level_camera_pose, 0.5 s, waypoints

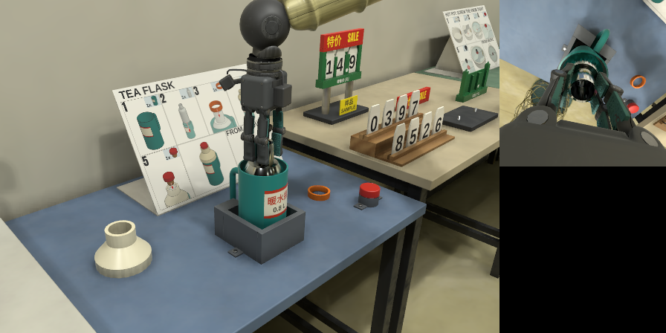R 27 340 819, 0 100 -1, 54 0 84, 39. Camera 546, 0 42 91, 100 0 0
R507585455500600499554500584039

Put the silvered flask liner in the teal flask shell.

R507585455500600500554500584054
